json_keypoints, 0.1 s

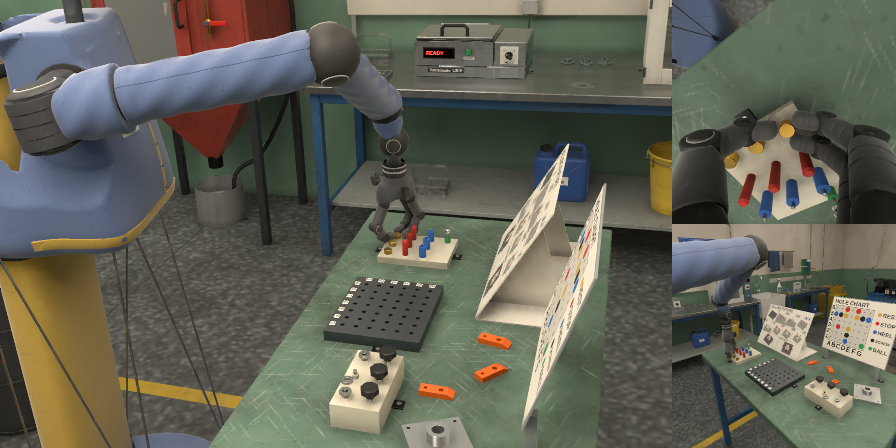R 710 231 19, -1 1 -100, 72 69 0, 14, tips 0 -19 157, 15 18 159, -15 18 159. Base. Camera 871 -1678 945, -15 90 -42, 99 14 -6
{"arm": {"points": [710.8, 230.0, 139.3, 697.8, 219.2, 19.3, 722.5, 242.9, 19.4], "thumb": [0.0, -18.7, 157.5], "index": [15.2, 17.9, 159.2], "middle": [-15.2, 18.0, 158.9]}, "base": [0.0, 0.0, 0.000]}

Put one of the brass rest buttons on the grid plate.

{"arm": {"points": [710.8, 230.1, 139.4, 700.6, 221.9, 19.3, 719.8, 240.3, 19.4], "thumb": [0.0, -14.2, 158.5], "index": [15.2, 12.9, 160.2], "middle": [-15.2, 13.5, 159.9]}, "base": [-0.1, 0.2, 0.000]}
